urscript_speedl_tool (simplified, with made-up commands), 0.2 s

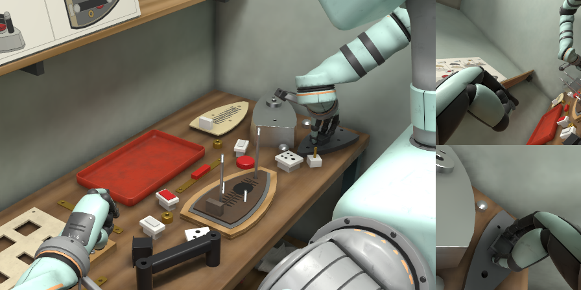R 249 624 1170, -6 99 15, 66 -7 75, 27, tips 15 20 104, 20 59 106, 4 58 104. L -133 484 665, 18 53 83, -12 85 -51, 0, tips 18 -37 67, 15 -39 104, 5 -37 62. Base. Camera 650, 1 49 87, 100 -3 0

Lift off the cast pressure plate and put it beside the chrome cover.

right: speedl(in_tool([0.000, 0.000, 0.001, 0.00, 0.00, 0.00]), a=5)
right: rq_move(211)
right: set_thumb([-0.009, -0.138, 0.050])
right: set_index([0.009, 0.092, 0.033])
right: set_middle([0.000, 0.060, 0.025])
left: speedl(in_tool([0.000, 0.000, 0.000, 0.00, 0.00, 0.00]), a=5)
left: rq_move(255)
left: set_thumb([0.000, 0.000, 0.000])
left: set_index([0.000, 0.000, 0.000])
left: set_middle([0.000, 0.000, 0.000])
set_base([0.000, 0.000, 0.00])
